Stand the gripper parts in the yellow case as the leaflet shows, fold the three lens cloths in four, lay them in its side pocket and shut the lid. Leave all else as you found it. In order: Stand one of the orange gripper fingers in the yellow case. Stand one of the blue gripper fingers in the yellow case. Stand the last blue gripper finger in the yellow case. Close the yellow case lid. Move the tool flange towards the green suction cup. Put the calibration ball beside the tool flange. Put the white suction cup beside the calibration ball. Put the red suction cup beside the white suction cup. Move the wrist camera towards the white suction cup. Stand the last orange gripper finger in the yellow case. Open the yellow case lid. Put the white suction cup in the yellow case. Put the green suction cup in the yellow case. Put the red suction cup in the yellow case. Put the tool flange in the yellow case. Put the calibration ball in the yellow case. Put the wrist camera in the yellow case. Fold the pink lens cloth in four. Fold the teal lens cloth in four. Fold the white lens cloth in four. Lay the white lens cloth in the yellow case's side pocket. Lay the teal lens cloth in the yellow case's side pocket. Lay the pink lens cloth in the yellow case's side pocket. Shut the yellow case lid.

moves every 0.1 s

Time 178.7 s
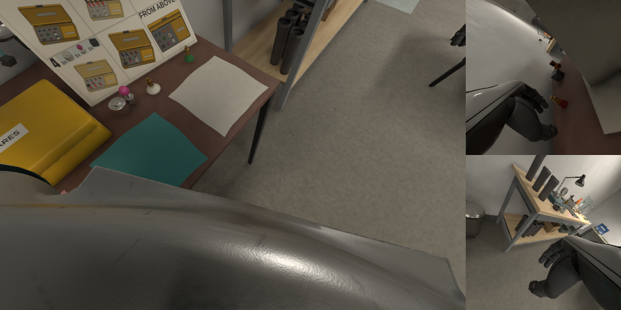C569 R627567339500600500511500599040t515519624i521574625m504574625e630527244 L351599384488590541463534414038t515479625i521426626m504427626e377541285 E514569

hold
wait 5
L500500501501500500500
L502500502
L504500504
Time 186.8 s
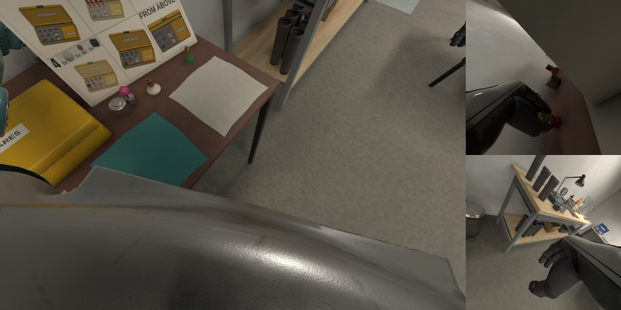C569 R627568340500600500511500599040t515519624i521574625m504574625e630528244 L361605395488588545462538416010t515467624i521443626m504442625e389560293 E514569

Le508507504
Le508507505
L499499500e507506504
L495493496e500503499
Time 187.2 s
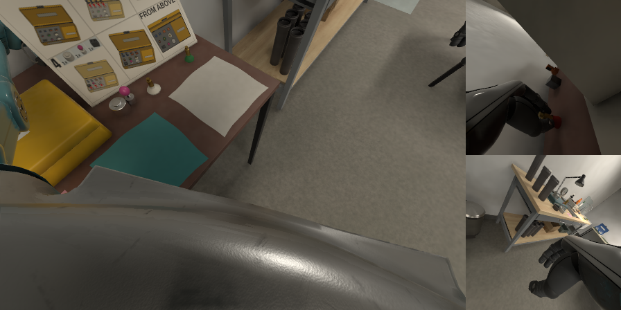C569 R627568340500600500511500599040t515519624i521574625m504574625e630528244 L360605395488588545462538416010t515467624i521443626m504442625e392563295 E514569

L489486490499500501500e492501492
L481485481497499501500
L475489473495499500500
L473491469495497499500
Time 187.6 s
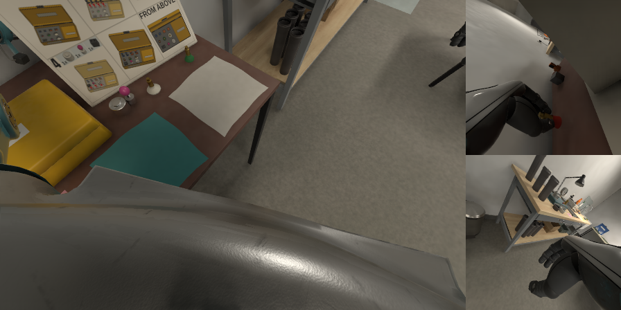C569 R627568339500600500511500599040t515519624i521574625m504574625e630528244 L353600387487590541462534414010t515467624i521443626m504442625e388563289 E514569

L474491467494496499500
L479489466493495499500
L484486465493494498500
L489482464494494497500
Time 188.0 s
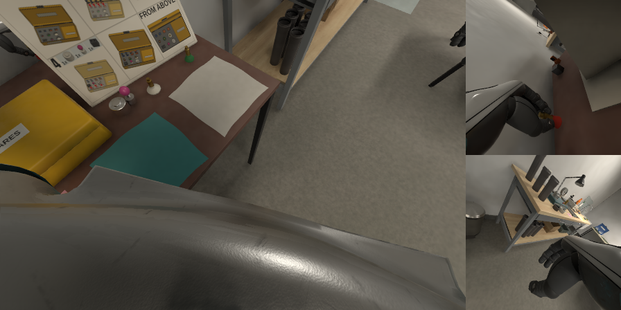C569 R627568339500600500511500599040t515519624i521574625m504574625e630528244 L344595372486594532470527408010t515467624i521443626m504442625e380562277 E514569

L492479464494494497500t500494499i500505498
L495479464494494497500t500493499i499506498
L497479464494493497500t500492498
L504481464494494496500t501492498
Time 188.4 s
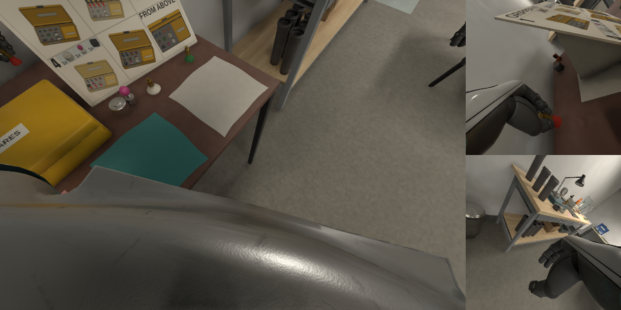C569 R627568340500600500511500599040t515519624i521574625m504574625e630528244 L341587358487596524478521405009t515467625i521444626m504442625e375562264 E514569

L513484465495495496500
L522488468495497497500i500506498
L528491470496498497500
L531492471496498497500
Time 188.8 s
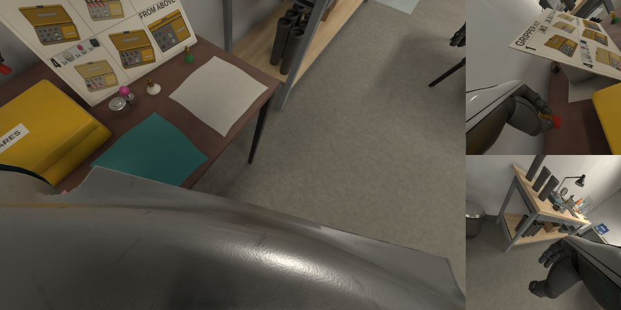C569 R627568339500600500511500599040t515519624i521574625m504574625e630528244 L350580342490598516486515402009t515467625i521444626m504442625e376567254 E514569

L531492472496498497500
L532492473496499497500
L533493474497499497500
L537496481497499497500
